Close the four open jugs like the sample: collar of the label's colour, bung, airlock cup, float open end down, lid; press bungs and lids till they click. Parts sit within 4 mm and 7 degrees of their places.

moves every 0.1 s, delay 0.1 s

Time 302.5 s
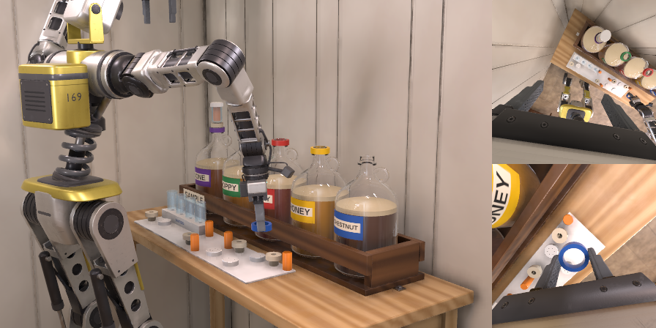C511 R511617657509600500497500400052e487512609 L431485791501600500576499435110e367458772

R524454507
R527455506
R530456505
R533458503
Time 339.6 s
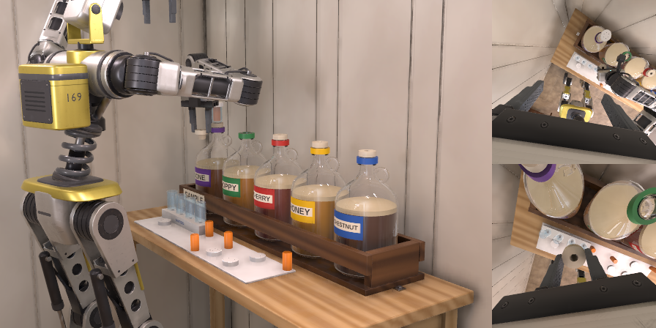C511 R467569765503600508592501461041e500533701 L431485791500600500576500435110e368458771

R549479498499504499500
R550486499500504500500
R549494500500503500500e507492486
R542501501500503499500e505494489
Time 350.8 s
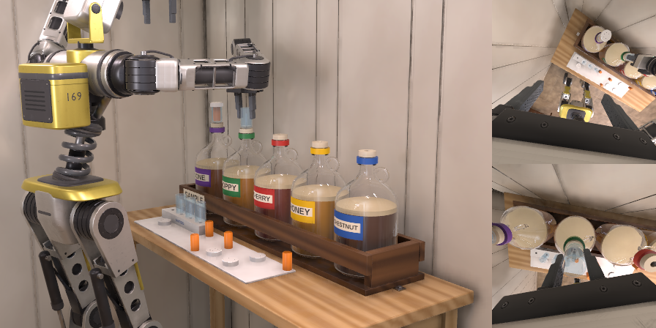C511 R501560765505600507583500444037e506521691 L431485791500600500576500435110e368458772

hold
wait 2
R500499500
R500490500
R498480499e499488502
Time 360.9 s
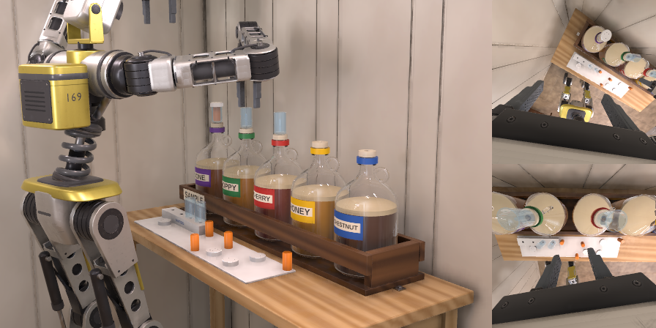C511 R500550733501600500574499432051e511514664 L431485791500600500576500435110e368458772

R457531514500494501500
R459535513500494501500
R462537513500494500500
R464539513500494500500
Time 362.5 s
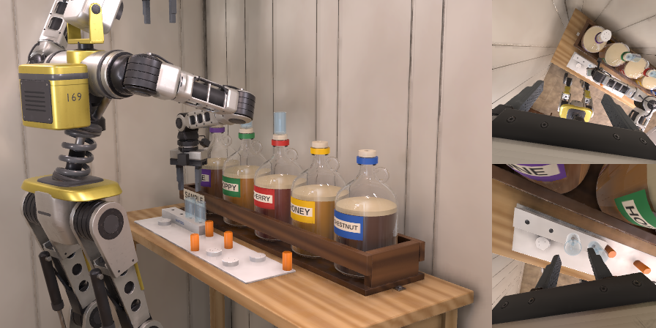C511 R455618759500600500592499461051e496545702 L431485791500600500576500435110e368458771

hold
hold
R501505500
R501513500
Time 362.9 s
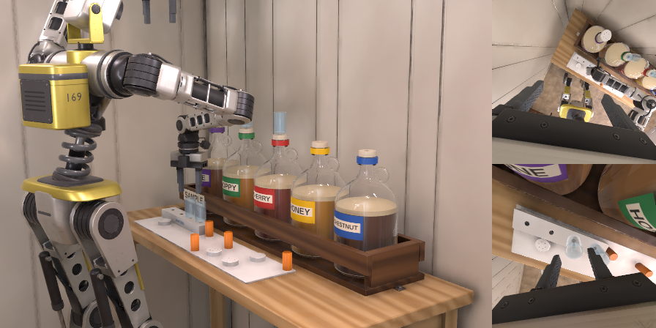C511 R455619759500600500592500461051e495546702 L431485791500600500576500435110e368458772

R500524500
R500531501
R499525500
R499514500
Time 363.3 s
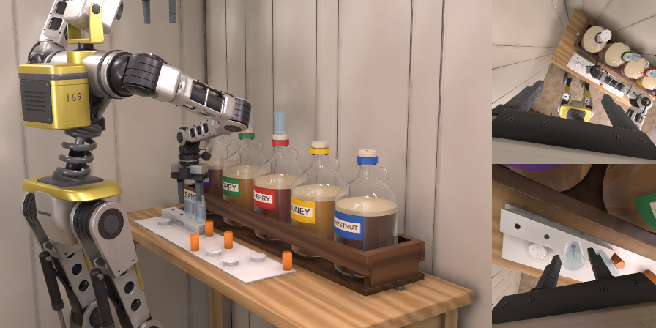C511 R455630759500600500592500461051e493551703 L431485791500600500576500435110e368458772

R500506500
hold
hold
hold
R500500500500500500477
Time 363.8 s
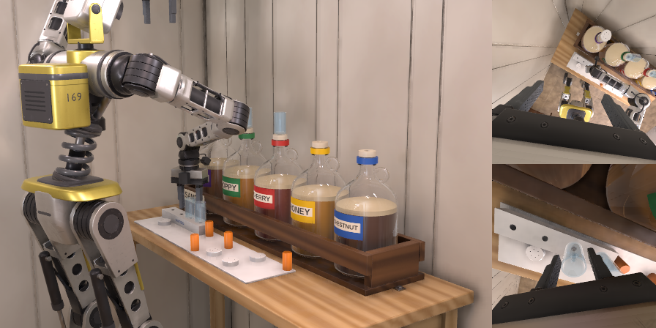C511 R455632759500600500592500461051e491553703 L431485791500600500576500435110e368458772

hold
hold
hold
R500494500
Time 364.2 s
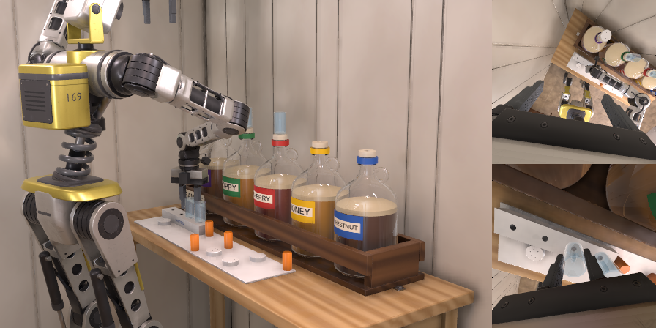C511 R455632759500600500592500461037e491553703 L431485791500600500576500435110e368458772

R500484500
R500472499
R498461497e511479499
R500453493e514474496
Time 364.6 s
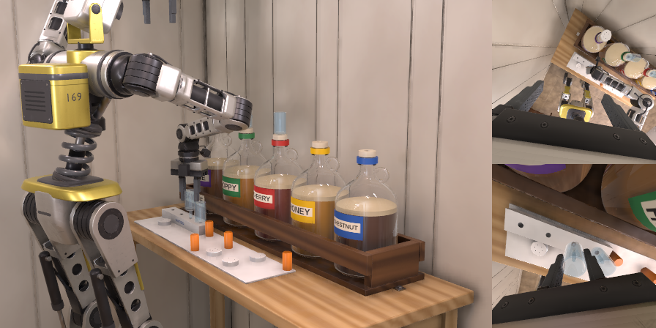C511 R454623759500600500592500461037e493550702 L431485791500600500576500435110e368458772

R505450487499502500500e516475490
R511451483499504501500e518475483
R517454480500506500500
R523456478500506500500
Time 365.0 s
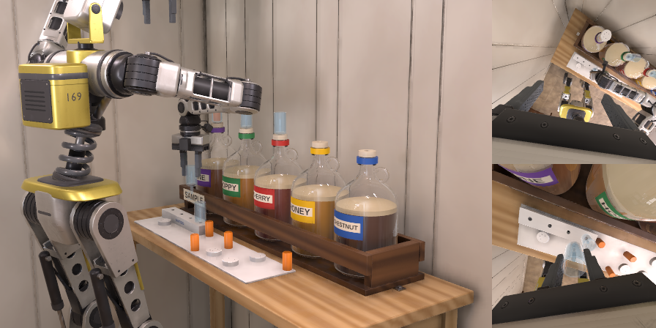C511 R458602753500600500591500457037e500539698 L431485791500600500576500435110e368458772

R526459476499506500500
R529462475499507500500
R531464474499508500500
R533466474499508500500
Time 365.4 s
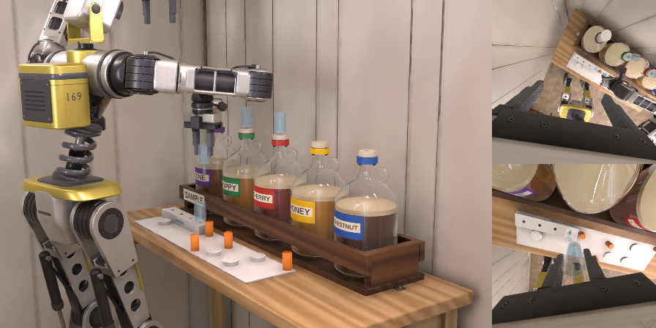C511 R469584742500600500586500449037e508529684 L431485791500600500576500435110e368458772

R535468473500508500500
R536469473500508500500
R537471472499509500500e502485460
R538473472499509500500e498487462
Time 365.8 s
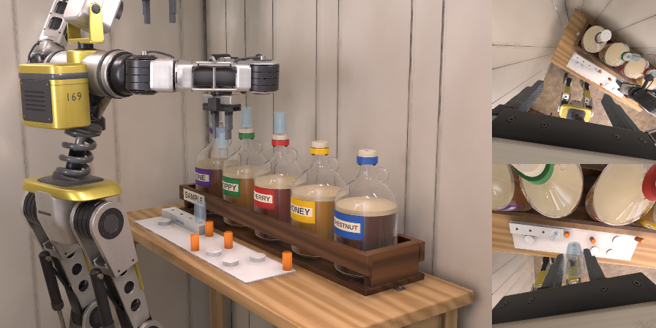C511 R484570730500600501579500438037e511523666 L431485791500600500576500435110e368458772

R539475472500509500500e496491464
R540476472500509500500e495494466
R541477472500508500500e494496469
R541480472499508500500e493495472
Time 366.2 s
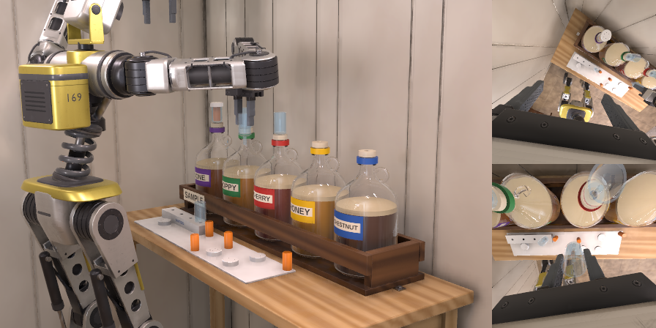C511 R502559718500600501570501428037e510518649 L431485791500600500576500435110e368459771

R542483471499509500500
R543484471500508499500
R544486471500508499500
R545489472499508499500
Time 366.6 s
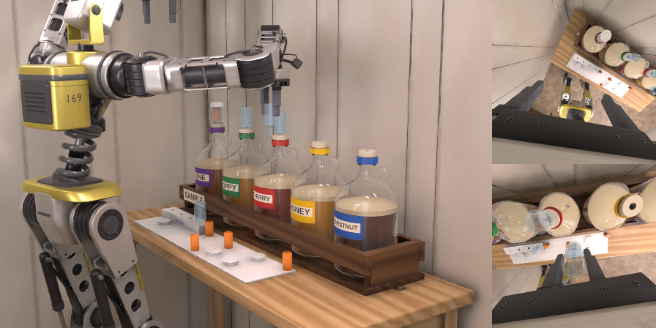C511 R520551705500600501560501420037e507517638 L431485791500600500576500435110e368459771

R546492472499507500500
R545497473500506500500
R544502475500506499500
R538505479499506499500
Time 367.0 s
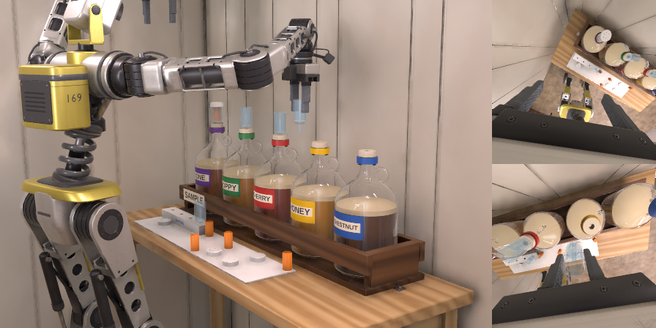C511 R540549693499600501551501414037e505517634 L431485791500600500576500435110e368459771

R528506485499505499500
R517506491500503499500
R508503497
hold
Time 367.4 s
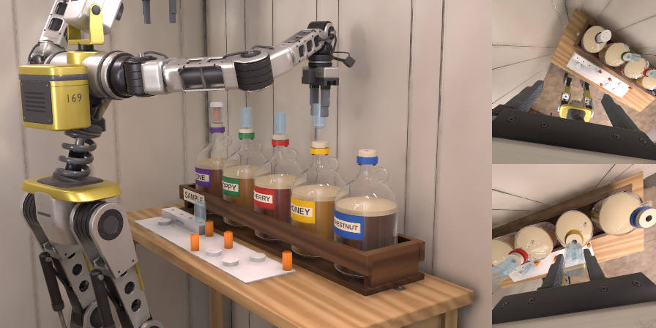C511 R551551686499600500546500411037e506518635 L431485791500600500576500435110e368459771

hold
hold
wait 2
R499500501
hold
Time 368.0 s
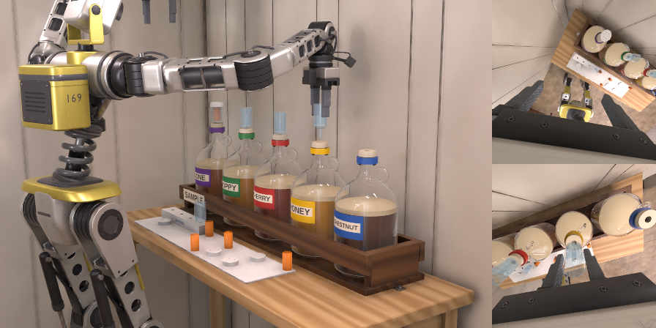C511 R551551687500600500546500411037e506518635 L431485791500600500576500435110e368459771

hold
hold
R500505500
R500510500
R500512499
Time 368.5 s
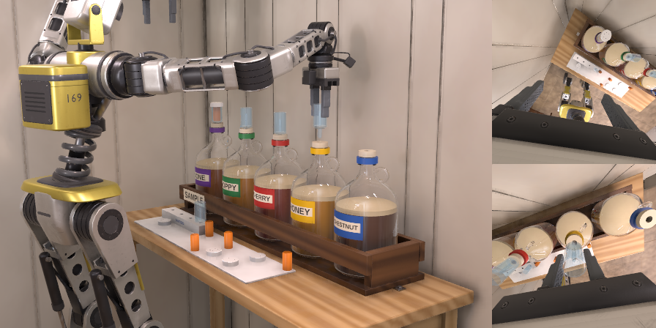C511 R551552687500600500546500411037e506518635 L431485791500600500576500435110e368459771

R500512499
R500512500
R500512500e499499498
R500510500
